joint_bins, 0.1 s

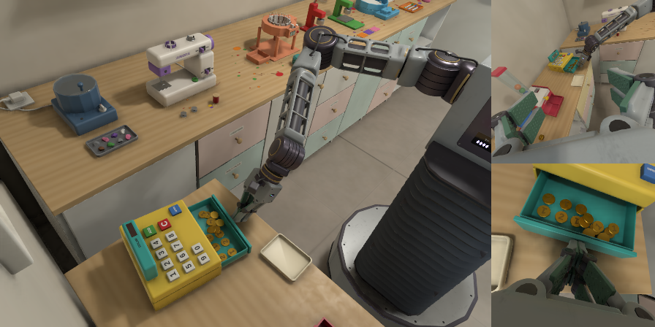R joints 87 71 -105 103 -124 51 57, 650 -422 36, 54 -10 -83, -18 -98 0, 0. L joints 43 47 -14 135 -93 74 2, 457 81 383, 39 -79 -47, -90 -44 -1, 112. Torso joints 187. Camera 1072 -66 818, -53 -45 -72, -71 70 8

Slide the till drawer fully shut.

127 123 129 119 132 126 123 0 128 128 128 128 128 128 128 255 128
